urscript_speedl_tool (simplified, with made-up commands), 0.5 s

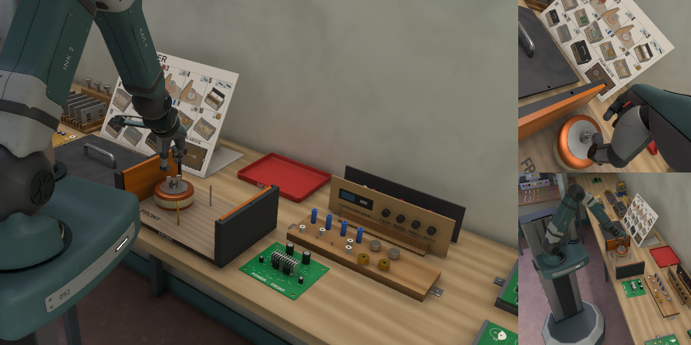R -177 605 1126, 0 100 -1, 31 1 95, 16, tips 18 26 111, 16 70 115, 7 44 74. Base. Camera 722, 2 48 88, 100 -5 0

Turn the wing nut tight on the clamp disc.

speedl(in_tool([0.000, 0.000, 0.000, 0.00, 0.00, 0.00]), a=5)
rq_move(65)
set_thumb([-0.006, -0.056, 0.005])
set_index([0.000, 0.049, 0.002])
set_middle([0.000, 0.000, 0.000])
set_base([0.000, 0.000, 0.000])
